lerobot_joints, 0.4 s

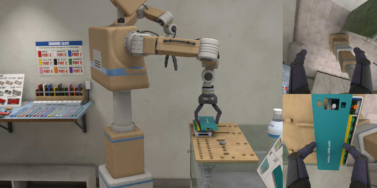R joints 86 42 -108 103 -70 -8 -4, 359 -295 55, 0 1 -100, -91 42 0, 72, tips 0 -46 146, 0 43 147. L joints 131 21 -127 103 -62 32 -103, 396 218 267, 0 0 -100, 0 -100 0, 126, tips 0 75 146, 0 -74 147. Torso joints 744. Base. Camera -525 -1775 580, 33 92 -22, 94 -35 -3
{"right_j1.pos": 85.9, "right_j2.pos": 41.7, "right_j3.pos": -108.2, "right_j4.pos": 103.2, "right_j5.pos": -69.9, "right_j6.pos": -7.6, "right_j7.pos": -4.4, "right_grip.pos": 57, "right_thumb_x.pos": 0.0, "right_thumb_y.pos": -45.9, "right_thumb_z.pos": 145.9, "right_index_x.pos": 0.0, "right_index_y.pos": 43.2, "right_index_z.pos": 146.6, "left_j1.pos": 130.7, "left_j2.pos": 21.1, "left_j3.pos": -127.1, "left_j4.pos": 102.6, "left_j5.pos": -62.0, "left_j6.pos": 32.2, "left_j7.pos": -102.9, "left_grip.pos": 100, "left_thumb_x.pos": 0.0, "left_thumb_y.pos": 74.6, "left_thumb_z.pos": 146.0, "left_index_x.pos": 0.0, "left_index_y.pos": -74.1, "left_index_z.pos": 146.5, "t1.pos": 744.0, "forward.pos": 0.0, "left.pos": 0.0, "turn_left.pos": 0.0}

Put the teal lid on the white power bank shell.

{"right_j1.pos": 85.5, "right_j2.pos": 41.7, "right_j3.pos": -108.2, "right_j4.pos": 106.3, "right_j5.pos": -70.6, "right_j6.pos": -9.3, "right_j7.pos": -1.4, "right_grip.pos": 45, "right_thumb_x.pos": 0.0, "right_thumb_y.pos": -32.8, "right_thumb_z.pos": 144.9, "right_index_x.pos": 0.0, "right_index_y.pos": 23.3, "right_index_z.pos": 143.6, "left_j1.pos": 130.7, "left_j2.pos": 21.1, "left_j3.pos": -127.1, "left_j4.pos": 102.7, "left_j5.pos": -62.0, "left_j6.pos": 32.2, "left_j7.pos": -102.9, "left_grip.pos": 100, "left_thumb_x.pos": 0.0, "left_thumb_y.pos": 74.6, "left_thumb_z.pos": 146.0, "left_index_x.pos": 0.0, "left_index_y.pos": -74.1, "left_index_z.pos": 146.5, "t1.pos": 744.0, "forward.pos": 0.0, "left.pos": 0.0, "turn_left.pos": 0.0}
